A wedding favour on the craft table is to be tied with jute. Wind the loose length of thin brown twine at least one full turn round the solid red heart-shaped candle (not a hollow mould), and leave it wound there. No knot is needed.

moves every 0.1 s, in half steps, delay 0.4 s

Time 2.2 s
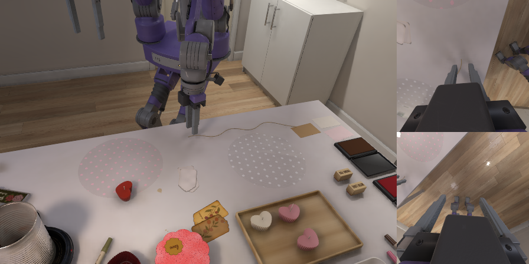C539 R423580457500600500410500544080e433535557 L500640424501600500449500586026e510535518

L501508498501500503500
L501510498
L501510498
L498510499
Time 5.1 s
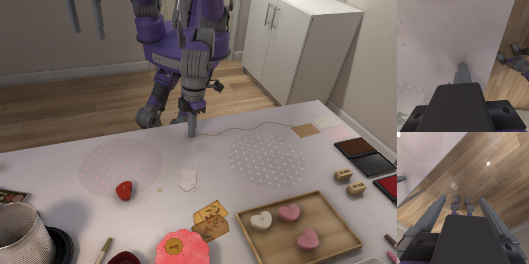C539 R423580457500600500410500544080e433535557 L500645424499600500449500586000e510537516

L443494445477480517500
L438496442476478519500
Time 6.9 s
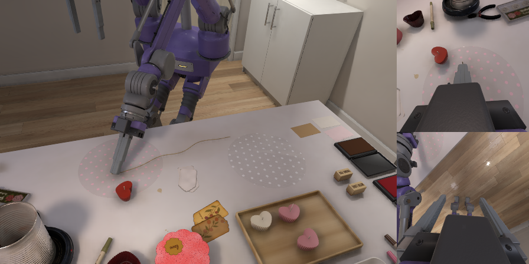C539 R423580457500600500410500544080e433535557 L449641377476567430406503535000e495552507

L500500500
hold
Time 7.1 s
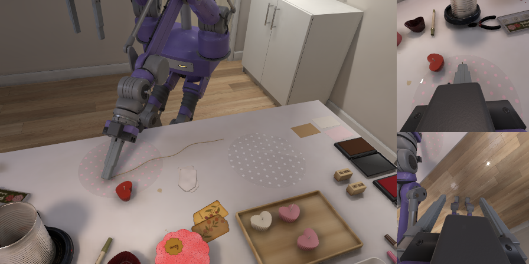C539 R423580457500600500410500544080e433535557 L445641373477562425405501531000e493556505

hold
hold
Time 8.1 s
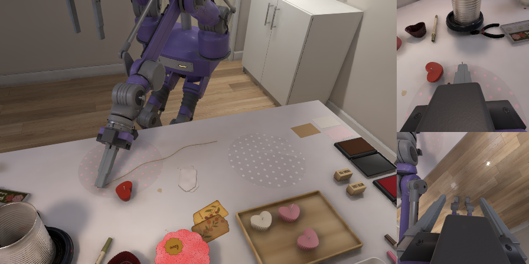C539 R423580457500600500410500544080e433535557 L443641366477560423404500528000e492563502

L558498459
L569498473
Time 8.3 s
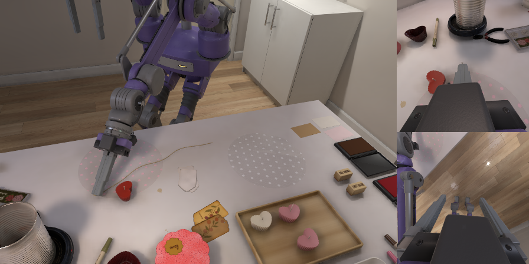C539 R423580457500600500410500544080e433535557 L444641359477560423404500528000e492569499

L574498494
L573498512
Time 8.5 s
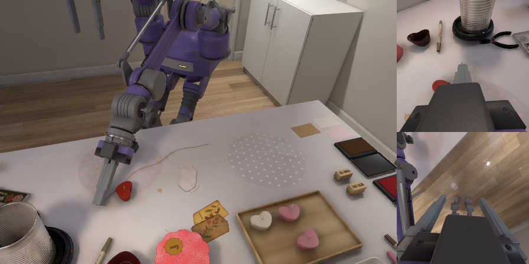C539 R423580457500600500410500544080e433535557 L447641352477560423404500528000e493576496

L567496531
L561494544
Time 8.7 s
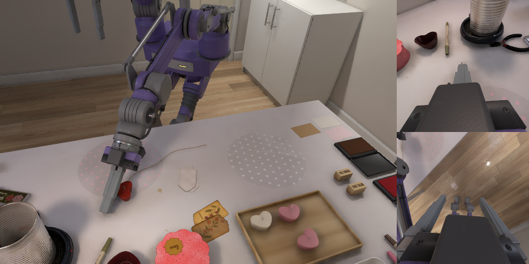C539 R423580457500600500410500544080e433535557 L453641348477560423404500528000e496581493

L556492553
L551490561
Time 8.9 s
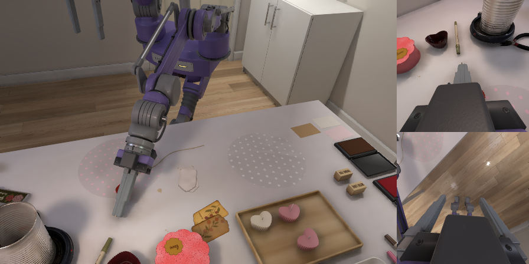C539 R423580457500600500410500544080e433535557 L461641347477560423404500528000e499579493

L544488571
L532486581
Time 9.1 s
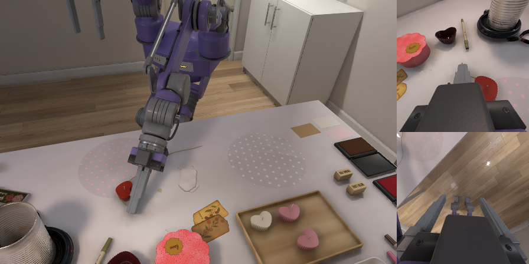C539 R423580457500600500410500544080e433535557 L468641350477559423404500528000e502571495

L515486587
L497488589
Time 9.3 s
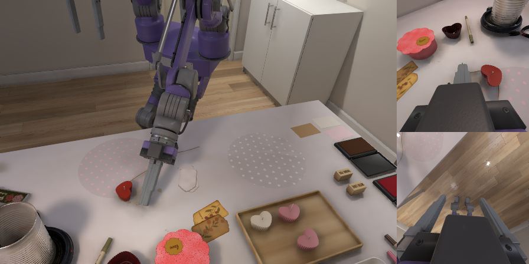C539 R423580457500600500410500544080e433535557 L474640355477559423404500528000e505563498

L476492587
L457496581
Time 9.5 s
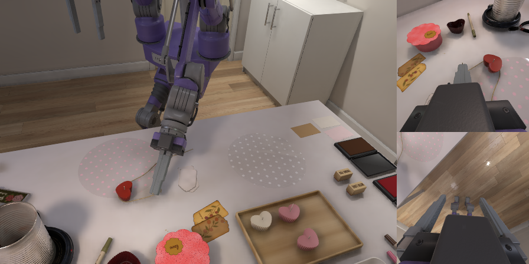C539 R423580457500600500410500544080e433535557 L479639363477559423404500528000e506555502

L438500569
L425500555
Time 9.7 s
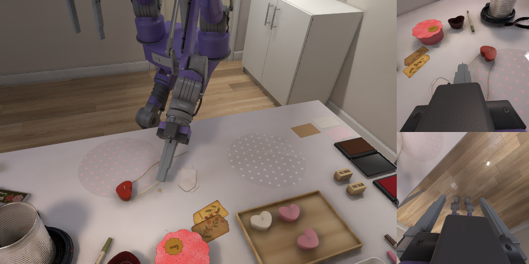C539 R423580457500600500410500544080e433535557 L481637372477559423404500528000e507547507

L415502536
L409502517
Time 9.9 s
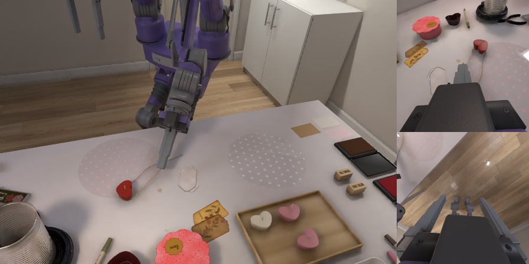C539 R423580457500600500410500544080e433535557 L479636382477559423404500528000e506542512

L407504496
L409506479
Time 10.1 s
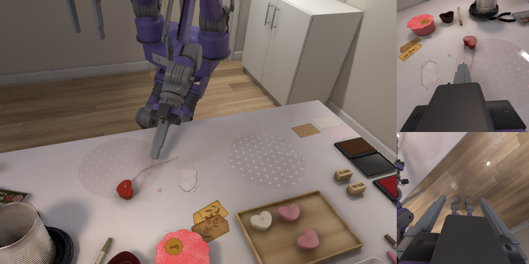C539 R423580457500600500410500544080e433535557 L473636390477559423404500528000e504538516

L417510460
L425510446
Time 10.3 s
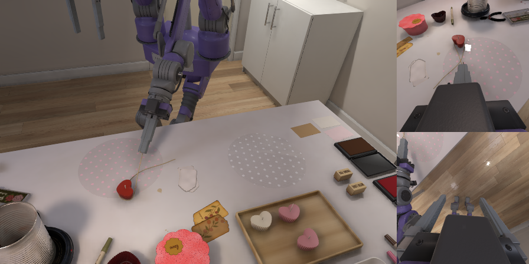C539 R423580457500600500410500544080e433535557 L464636394477559423404500528000e501537518

L437510432
L451510422
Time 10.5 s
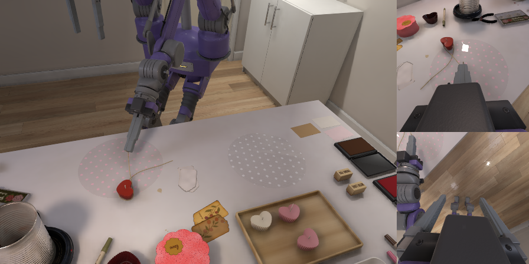C539 R423580457500600500410500544080e433535557 L454636394477559423404500528000e498539518

L467510414
L485510410
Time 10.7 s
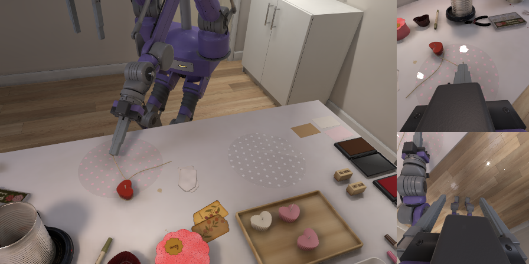C539 R423580457500600500410500544080e433535557 L445637390477560423404500528000e494544515

L506508408
L526506409
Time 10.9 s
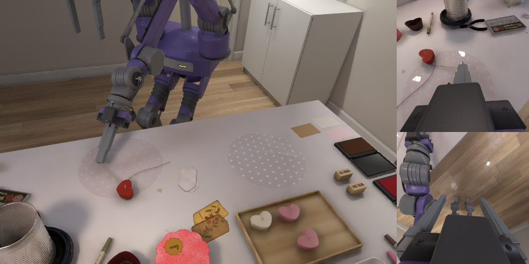C539 R423580457500600500410500544080e433535557 L438638383477560423404500528000e490550511

L547504421
L564504435
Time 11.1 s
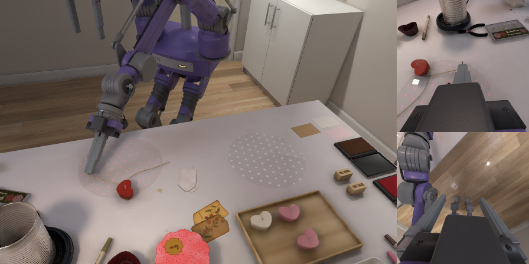C539 R423580457500600500410500544080e433535557 L434639374477560423404500528000e488558506

L574502451
L577500466
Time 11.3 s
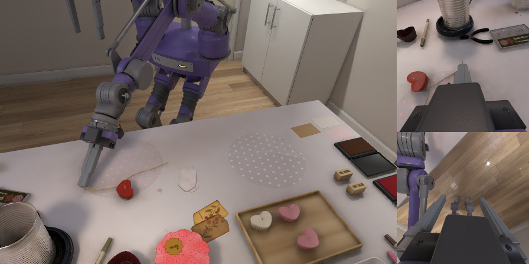C539 R423580457500600500410500544080e433535557 L434641364477560423404500528000e488568501

L576498477
L577498484
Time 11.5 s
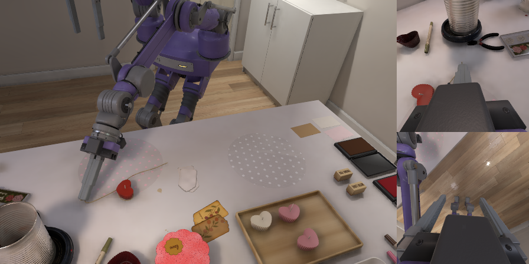C539 R423580457500600500410500544080e433535557 L438641355477560423404500528000e489577497

L574500501
L570500522
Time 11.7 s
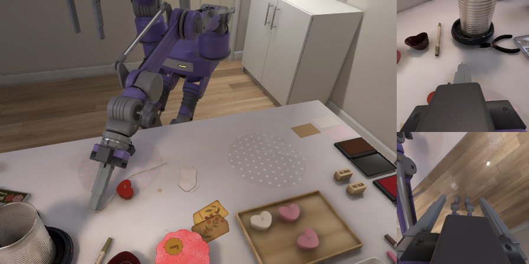C539 R423580457500600500410500544080e433535557 L446641350477560423404500528000e493582494

L557500542
L542500552
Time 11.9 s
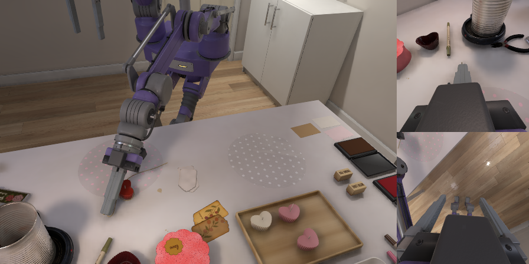C539 R423580457500600500410500544080e433535557 L454641347477560423404500528000e496582493

L528500554
L517500548
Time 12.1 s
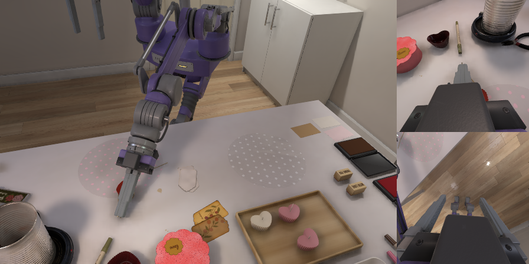C539 R423580457500600500410500544080e433535557 L462641347477559423404500528000e500578493

L510500537
L505500525
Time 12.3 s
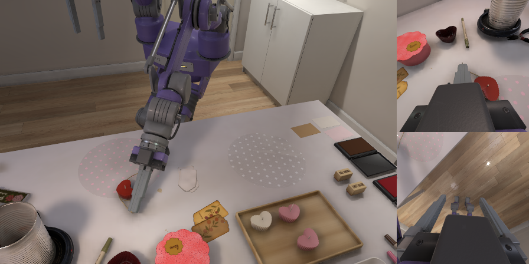C539 R423580457500600500410500544080e433535557 L469641351477559423404500528000e502570495

L501500512
hold
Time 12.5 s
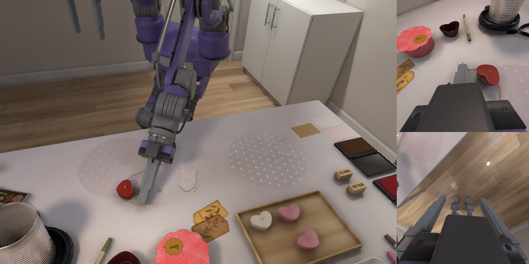C539 R423580457500600500410500544080e433535557 L472641357477559423404500528000e503563498

hold
L500500500
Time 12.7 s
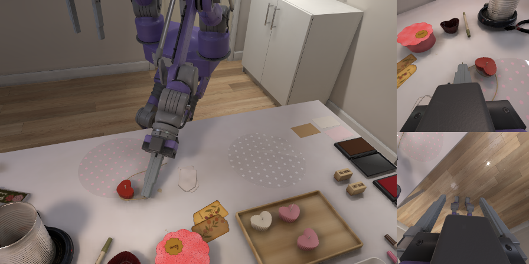C539 R423580457500600500410500544080e433535557 L473641361477559423404500528000e504559500

hold
hold
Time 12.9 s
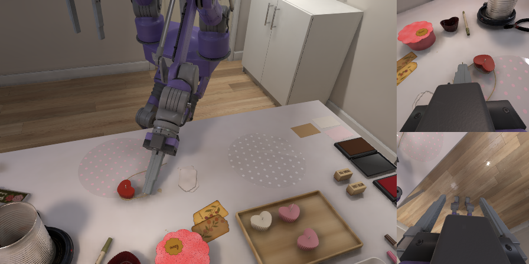C539 R423580457500600500410500544080e433535557 L473641363477559423404500528000e504557501

hold
hold
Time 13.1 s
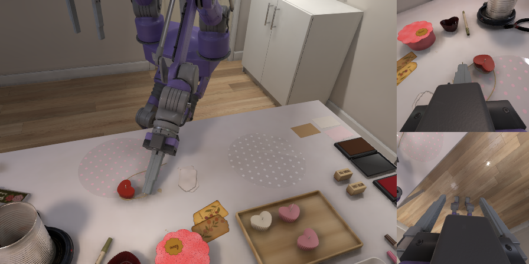C539 R423580457500600500410500544080e433535557 L473641363477559423404500528000e504557501

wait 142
L500500500500500500524
hold
hold
hold
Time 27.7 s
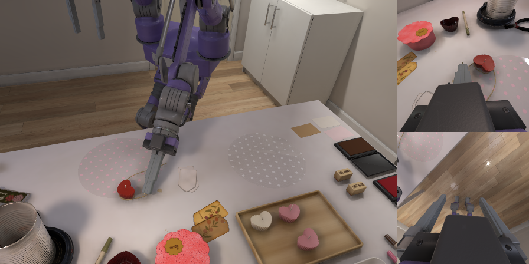C539 R423580457500600500410500544080e433535557 L473641363477559423404500528000e504557501

L500498500
L500484500
